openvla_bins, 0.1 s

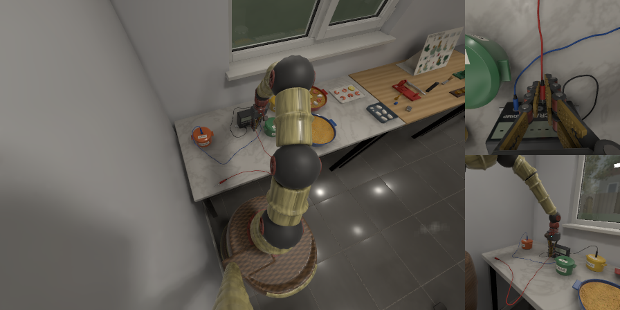R 147 -187 1060, -4 48 87, -92 32 -22, 9. Camera 888, 0 -50 -87

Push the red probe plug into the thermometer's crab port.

129 129 131 128 129 128 0
